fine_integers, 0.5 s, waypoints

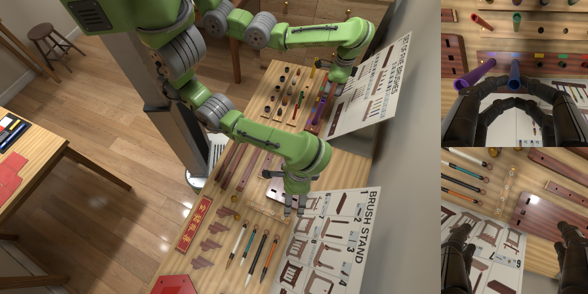R 383 -446 178, 0 0 -100, 0 100 0, 126, tips 18 -74 147, 18 74 147, -18 74 147, -18 -74 147. L 574 -36 144, 0 -1 -100, 39 92 -1, 10, tips 19 12 145, 18 -14 145, -18 -4 141, -18 5 141. Base. Camera 279 -664 866, -16 47 -87, 99 7 -15
38282,-44635,17772,-3,-31399,-6,12610,1842,-7385,14667,1842,7368,14672,-1842,7368,14672,-1842,-7367,14672,57405,-3638,14393,6328,30748,-170,1045,1901,1229,14487,1842,-1416,14536,-1842,-400,14111,-1842,521,14134,0,0,0

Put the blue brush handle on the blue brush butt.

38270,-44648,17771,1,-31410,13,12610,1842,-7381,14668,1842,7362,14674,-1842,7362,14674,-1842,-7362,14674,57192,-3452,13393,6292,30779,28,0,1880,-1983,12461,1842,3103,11239,-1842,2833,11656,-1842,-2807,11685,-8,21,11
